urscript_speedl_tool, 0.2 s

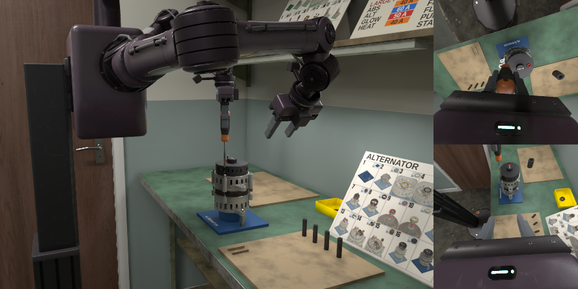R 159 128 920, -28 71 65, 92 0 40, 50. L 25 136 1182, 0 100 0, -6 0 100, 32. Base. Camera 494, 0 17 99, 100 0 0

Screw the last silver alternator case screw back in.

speedl(in_tool([0.000, 0.000, 0.000, 0.00, 0.00, 0.00]), a=5) # right
rq_move(140) # right
speedl(in_tool([-0.009, 0.002, 0.020, 0.00, 0.01, -0.12]), a=5) # left
rq_move(201) # left
set_base([0.000, 0.000, 0.00])
